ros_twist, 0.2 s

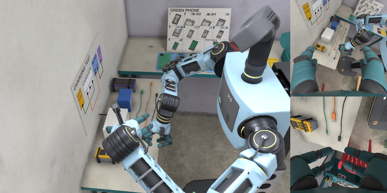R 397 2 138, 33 26 -91, -94 5 -33, 23, tips 19 -20 109, 19 19 109, -19 19 109, -19 -19 109. L 477 133 426, -3 -75 -66, -96 -15 22, 112, tips 19 66 131, 19 -66 131, -19 -66 131, -19 66 131. Base. Camera 418 671 1077, 0 -72 -69, -100 4 -5

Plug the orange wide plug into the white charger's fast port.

right_twist: {linear: {x: 0.002, y: 0.000, z: -0.001}, angular: {x: 0.00, y: 0.00, z: 0.00}}
right_gripper: {position: 0.023}
right_thumb: {thumb_x: 0.000, thumb_y: 0.000, thumb_z: 0.000}
right_index: {index_x: 0.000, index_y: 0.000, index_z: 0.000}
right_middle: {middle_x: 0.000, middle_y: 0.000, middle_z: 0.000}
right_ring: {ring_x: 0.000, ring_y: 0.000, ring_z: 0.000}
left_twist: {linear: {x: 0.003, y: 0.000, z: -0.001}, angular: {x: 0.00, y: 0.00, z: 0.00}}
left_gripper: {position: 0.112}
left_thumb: {thumb_x: 0.000, thumb_y: 0.000, thumb_z: 0.000}
left_index: {index_x: 0.000, index_y: 0.000, index_z: 0.000}
left_middle: {middle_x: 0.000, middle_y: 0.000, middle_z: 0.000}
left_ring: {ring_x: 0.000, ring_y: 0.000, ring_z: 0.000}
cmd_vel: {linear: {x: 0.074, y: -0.008}, angular: {z: -0.47}}
